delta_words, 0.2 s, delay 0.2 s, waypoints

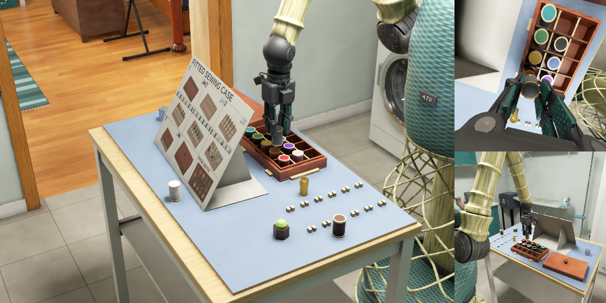R 120 889 1619, 0 100 -1, 88 1 47, 30. Base. Camera 1032, -1 51 86, 100 3 0

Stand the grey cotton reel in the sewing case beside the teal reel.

R left 20 down 2 away 98 tipaway 0 close 4 B500500500
